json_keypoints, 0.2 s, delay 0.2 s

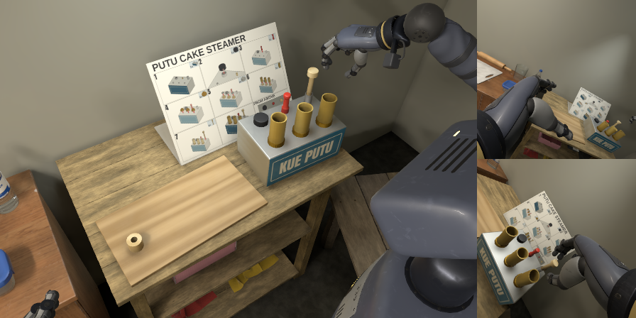R 395 -460 315, 24 -16 -96, 97 14 21, 39, tips 14 20 124, 23 74 125, 6 73 125, -10 40 66, -21 39 59. L 349 292 401, 22 -92 -32, -97 -18 -16, 96, tips 15 12 123, 21 -106 124, 4 -106 125, -13 -107 122, -28 -104 102. Camera 133 315 859, 38 -54 -75, -80 -59 2
{"right": {"points": [366.7, -440.0, 430.4, 366.7, -463.8, 309.2, 423.4, -455.4, 321.8], "thumb": [14.4, 19.9, 124.2], "index": [23.5, 73.8, 125.3], "middle": [5.8, 73.5, 125.1], "ring": [-9.9, 40.0, 66.0], "little": [-21.1, 39.2, 59.4]}, "left": {"points": [322.5, 402.5, 439.7, 293.0, 281.5, 392.2, 405.7, 302.6, 410.1], "thumb": [15.0, 12.0, 123.1], "index": [21.1, -105.7, 124.2], "middle": [4.0, -106.2, 125.3], "ring": [-12.6, -106.9, 121.5], "little": [-28.1, -104.4, 102.2]}}

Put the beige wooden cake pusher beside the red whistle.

{"right": {"points": [364.7, -438.7, 430.1, 364.0, -461.8, 308.7, 420.9, -454.3, 321.2], "thumb": [14.5, 19.8, 124.2], "index": [23.4, 73.8, 125.2], "middle": [5.8, 73.5, 125.0], "ring": [-10.0, 39.9, 65.5], "little": [-20.8, 39.3, 59.5]}, "left": {"points": [322.5, 402.3, 439.2, 293.2, 281.2, 391.7, 405.8, 302.5, 409.7]}}
